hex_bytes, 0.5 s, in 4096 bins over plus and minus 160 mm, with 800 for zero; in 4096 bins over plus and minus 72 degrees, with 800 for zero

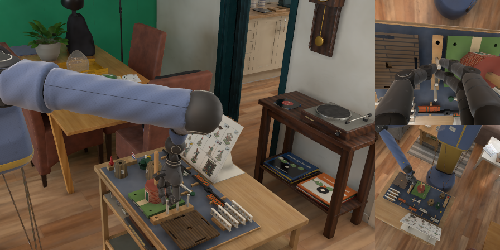R -35 1030 1395, -7 100 3, -54 -6 84, 0, tips 0 -11 176, 15 13 178, -15 5 176. Base. Camera 1126, 2 44 90, 100 -4 0

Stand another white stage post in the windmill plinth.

7478AE51E8037F488AFFF800800800800800800800800800800800800
